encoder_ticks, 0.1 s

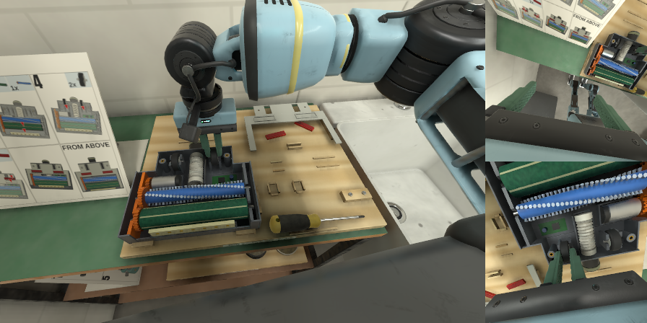R joints 130 13 -97 90 -79 86 -99, 498 -10 81, 0 -1 -100, 10 100 -1, 15. L joints 162 58 -89 115 128 -113 65, 357 278 311, 0 0 -100, 0 -100 0, 110. Torso joints 376. Base. Head -12 52. Camera 199 -16 411, 60 -13 -79, -21 -98 0
3531,2197,943,3072,1147,3028,927,15,3887,2707,1038,3352,3506,766,2785,110,376,0,0,2048,1911,2639

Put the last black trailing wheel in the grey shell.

3525,2196,940,3073,1141,3023,927,7,3887,2707,1038,3352,3506,766,2785,110,376,0,0,2048,1911,2639
